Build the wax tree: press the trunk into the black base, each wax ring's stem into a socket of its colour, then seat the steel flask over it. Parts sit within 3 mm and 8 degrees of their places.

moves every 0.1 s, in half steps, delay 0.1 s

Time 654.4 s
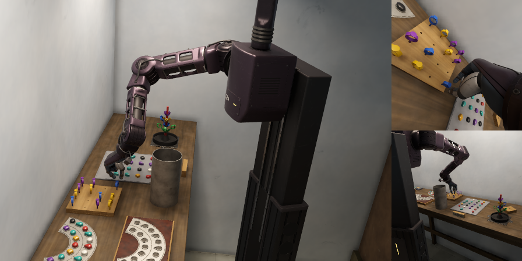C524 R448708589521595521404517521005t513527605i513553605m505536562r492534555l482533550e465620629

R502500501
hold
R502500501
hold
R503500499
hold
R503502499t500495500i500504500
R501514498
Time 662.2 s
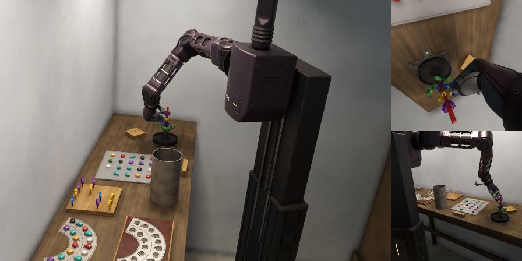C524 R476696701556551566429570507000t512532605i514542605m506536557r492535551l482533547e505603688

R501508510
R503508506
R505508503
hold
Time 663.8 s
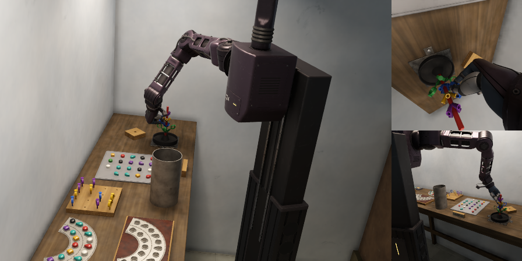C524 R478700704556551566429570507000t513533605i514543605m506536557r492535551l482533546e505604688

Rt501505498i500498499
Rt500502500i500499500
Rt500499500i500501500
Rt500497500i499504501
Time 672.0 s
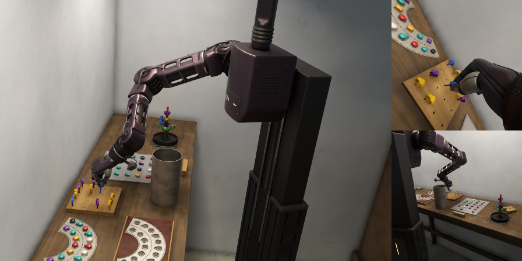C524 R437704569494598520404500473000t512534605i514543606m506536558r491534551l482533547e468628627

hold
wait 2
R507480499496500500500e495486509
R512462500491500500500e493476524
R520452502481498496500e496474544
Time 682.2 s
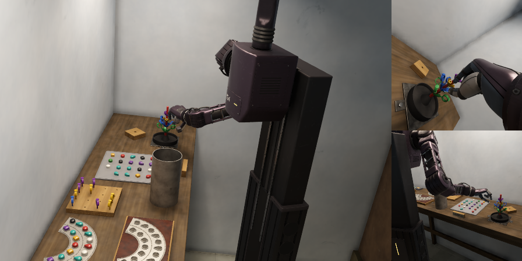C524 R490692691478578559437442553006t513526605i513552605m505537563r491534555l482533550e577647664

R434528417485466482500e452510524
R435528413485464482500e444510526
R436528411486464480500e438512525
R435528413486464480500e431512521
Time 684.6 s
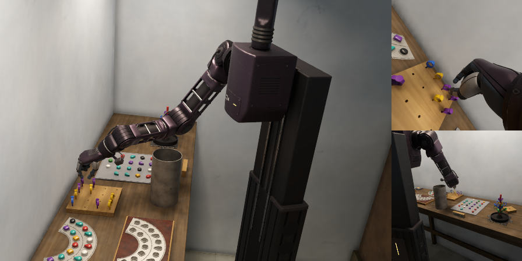C524 R422702574481597514404485477006t513526605i513552605m505537562r491534555l482533550e500664626

R469514409504494505500
R482532442
R493538471
R501530494
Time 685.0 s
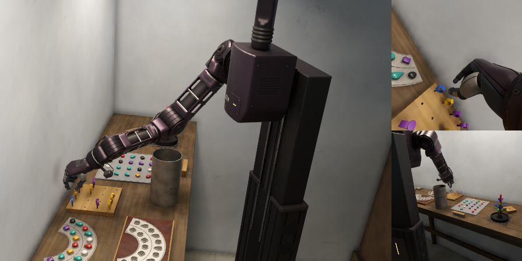C524 R416706559479596517405484474006t513526605i513552605m505537562r491534555l482533550e492658608

hold
hold
hold
hold
hold
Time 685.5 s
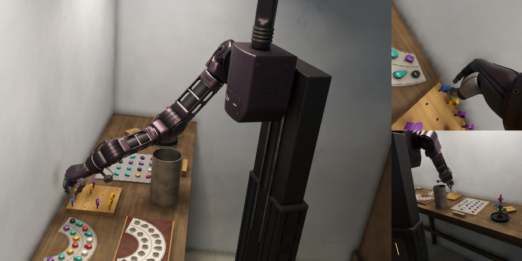C524 R416708559479596516405483474006t513526605i513552605m505537562r491534555l482533550e493658607

hold
R504500500
hold
R504498500
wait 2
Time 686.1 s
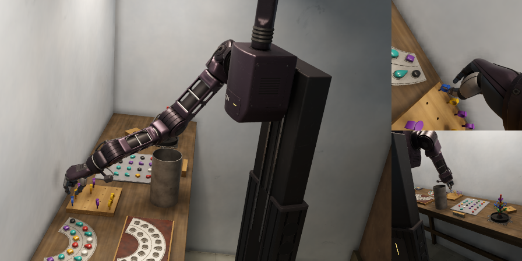C524 R416708559479596516405483474006t513526605i513552605m505537562r491534555l482533550e493659608

R503500499
R503504499t500496500i499505500
R501518498
R502530497
R502538497t500498500i500502500
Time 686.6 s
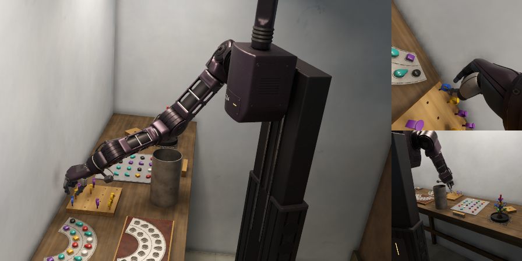C524 R416710559479596516405483474011t513523605i513555605m505537562r491534555l482533550e493658607

R502532497
R502520497
hold
hold
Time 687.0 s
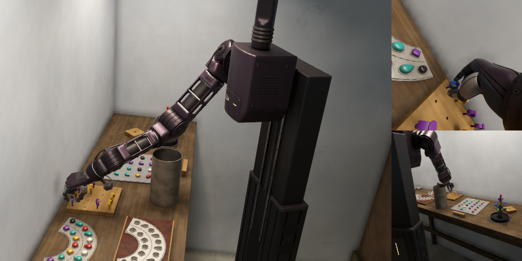C524 R416716559479596516405483474012t512522605i513556605m505537562r491534555l482533550e493658605

hold
Rt500506500i500496500
hold
Ri500496500
Rt500505500i500496500
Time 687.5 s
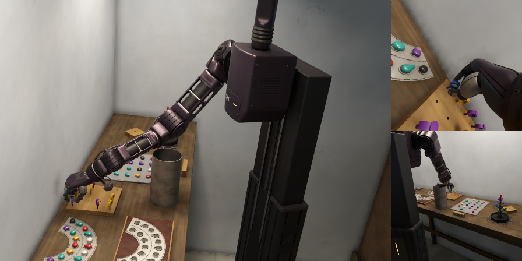C524 R416716559479596516405483474006t513527605i513553605m505537562r491534555l482533550e493658605

Rt500504500i500496500
Rt500504500i500496500
Rt500505500i501496500
Rt500505500i501495500
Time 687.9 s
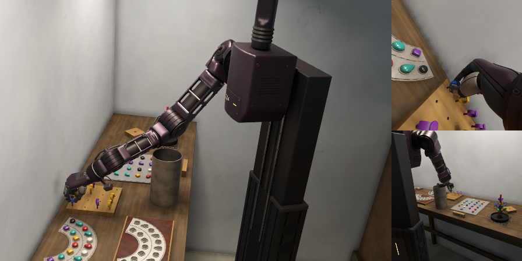C524 R416716559479596516405483474000t513531605i513549605m505537562r491534555l482533550e493658605

Rt500505500
Ri500495500
R501494498t500503499i500497499
R501484498t501506498i501494498m500500498r500500498l501500499
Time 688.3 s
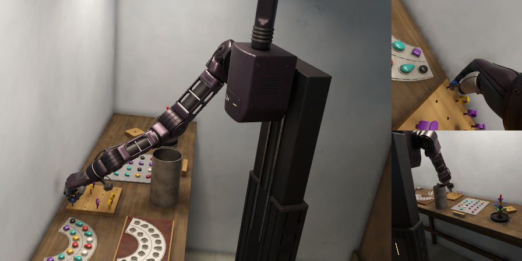C524 R416716559479596516405483474000t513535605i514546606m505537562r491534555l482533550e493658605

R503470499t501507498m500500497l501500498
R503456499i501494498r500500497
R503452499m500500497l500500498
R503456499
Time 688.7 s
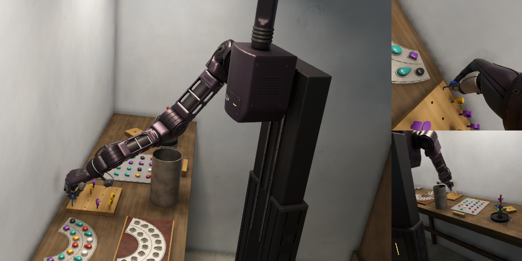C524 R416711559479596516405483474000t513536605i514545606m505537560r492534553l482533548e493659607

R503468499r500501498l500501499
R501482498l500501499
hold
hold
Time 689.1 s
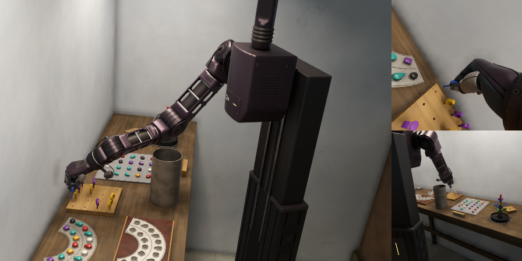C524 R416704559479596516405483474000t513536605i514545606m505537558r492534551l482534547e493659608

hold
R506480506
R512464519500502500500
R527464550499504502500e513516562
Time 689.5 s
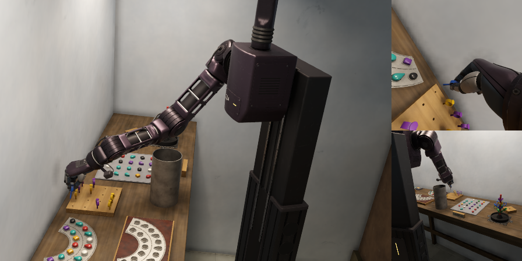C524 R416704559479596516405483474000t513536605i514545605m505537558r492534551l482534546e493659609

R542476581497506501500
R552488603497506501500
R557494610496506500500
R558498613496508500500
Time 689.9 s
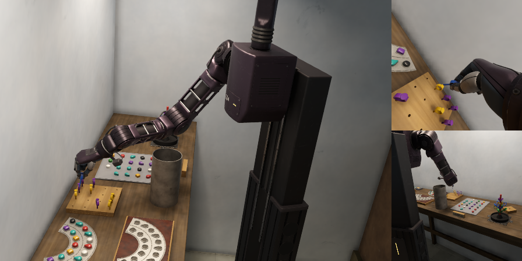C524 R424698575479597515404482478000t513536605i514545605m505537558r492534551l482534546e500663629

R558498613496508500500
R557498615497508501500
R557500615498508499500
R557500615498508499500e560470610
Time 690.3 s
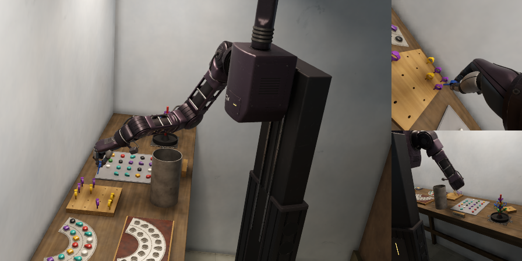C524 R435698596479597513403481483000t513536605i514545605m505537558r492534551l482534546e512663649

R558498613496508500500e560458610
R558496613496508500500
R558494613496510500500
R559492611494512499500
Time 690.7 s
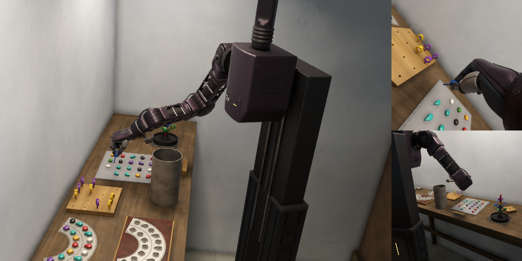C524 R445698616480597511403481488000t513536605i514545605m505537558r492534551l482534546e521657665

R562488611493516501500
R563484609490518501500
R565482605490520501500
R566478606488524500500
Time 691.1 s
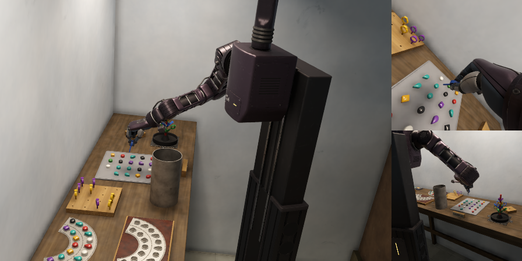C524 R458695640480598507402480500000t513536605i514545605m505537558r492534551l482534546e539639683

R569476606487526499500
R570472604485528498500e609438514
R570470604484530500500e621456490
R570466604484534500500e625474470
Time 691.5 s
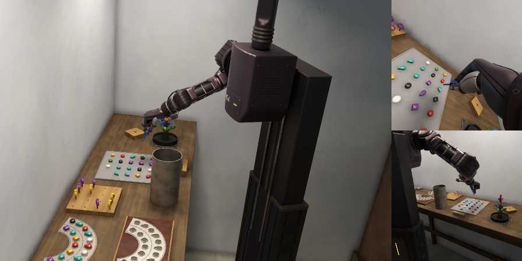C524 R469691657481598501403481515000t513536605i514545605m505537558r492534551l482534546e554629687

R571464602484534500500e624494448
R571464602484534500500e613510435
R569466601483534502500e594516431
R566470602481536501500e570514441
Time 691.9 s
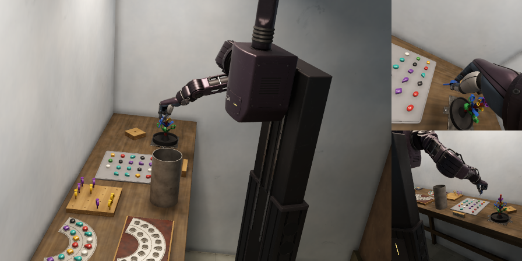C524 R485683679480598493410485540000t513536605i514545605m505537558r492534551l482534546e581627676

R564474603479536500500e547512453
R553486601479536500500e524522465
R541498602478538502500e501540473
R524518596478538502500e474566476
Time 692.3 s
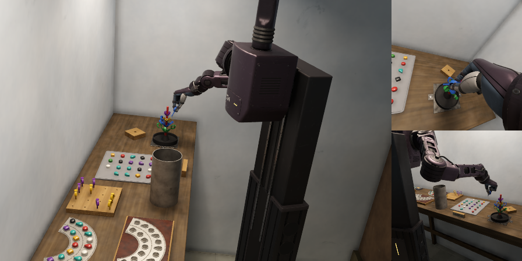C524 R496679699477596485422491562000t513536605i514545605m505537558r492534551l482534546e587631668

R507536589479538500500e449582480
R490554575481536501500e431582488
R478562559482532499500e431560500
R475556532489522499500
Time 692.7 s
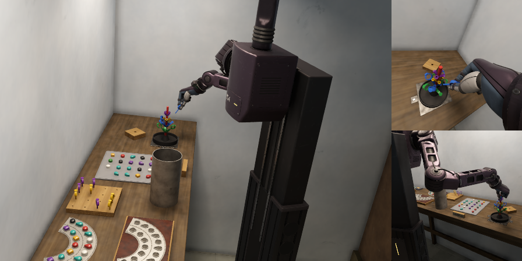C524 R498686715471593478439500580000t513536605i514545605m505537558r492534551l482534546e577645666

R475542507496512500500
R485522494500504500500
R493508492
hold
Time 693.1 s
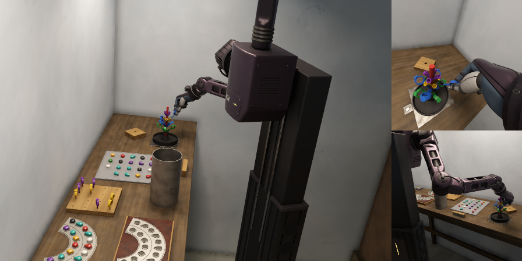C524 R494693717470592476445504584000t513536605i514545605m505537558r492534551l482534546e573648666

hold
hold
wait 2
R496498495
hold
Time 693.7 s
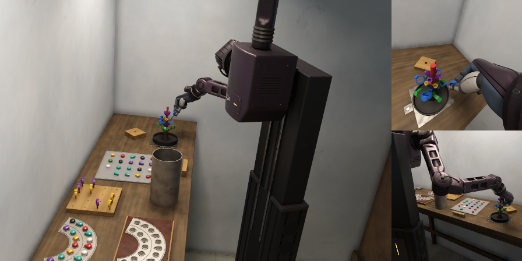C524 R494693717470592476445504584000t513536605i514545605m505537558r492534551l482534546e572648666

hold
hold
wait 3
R496500495499496493500
R495502493498492487500
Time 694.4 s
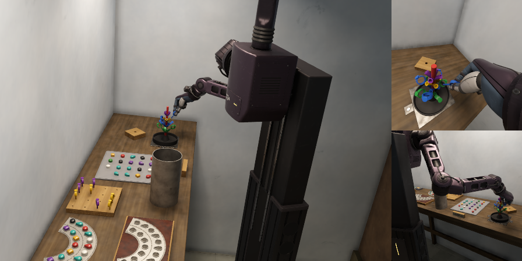C524 R494693717470592476445504584000t513536605i514545605m505537558r492534551l482534546e572648666

R492506491497490485500
R491508488498490487500
R490510490
R492510493
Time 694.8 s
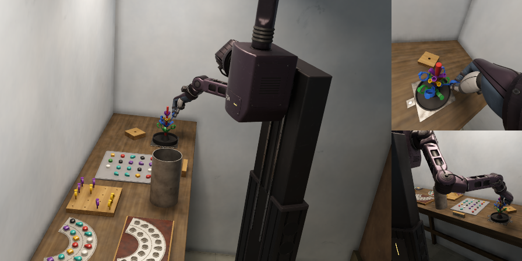C524 R493695716480594473441510580000t513536605i514545605m505537558r492534551l482534546e570646669

R493512496
R493512496
R491512495501500498500
R492508493
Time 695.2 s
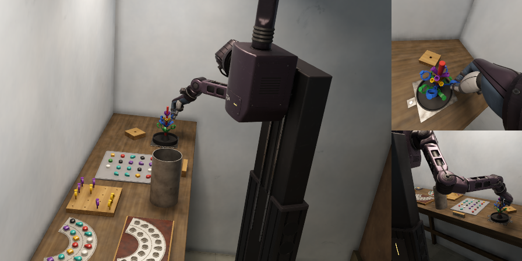C524 R491697715480594473441510580000t513536605i514545605m505537558r492534551l482534546e569647669

R495504493
hold
hold
hold
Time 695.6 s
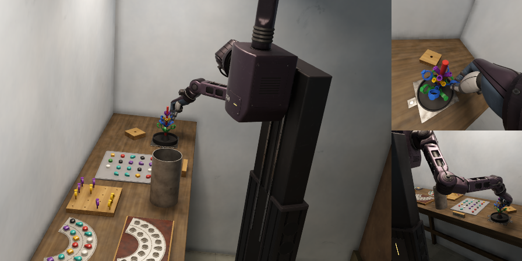C524 R491698715481594473441510580000t513536605i514545605m505537558r492534551l482534546e568648669

hold
R494506494
R492510491
R492510491
hold
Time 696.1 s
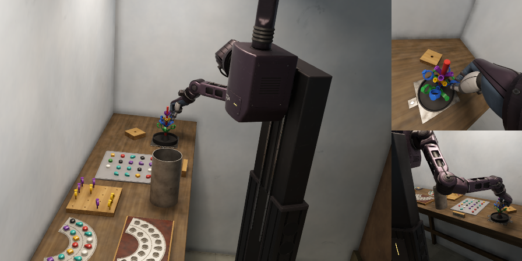C524 R490699714481594473441510580000t513536605i514545605m505537558r492534551l482534546e567649668

hold
hold
hold
hold
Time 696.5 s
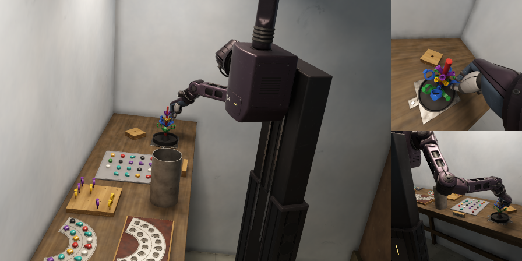C524 R490700714481594473441510580000t513536605i514545605m505537558r492534551l482534546e567649668

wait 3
Rt500503499i500498499
Rt500499500i500501500
Rt500497500i500502500
Rt500496500i499504500
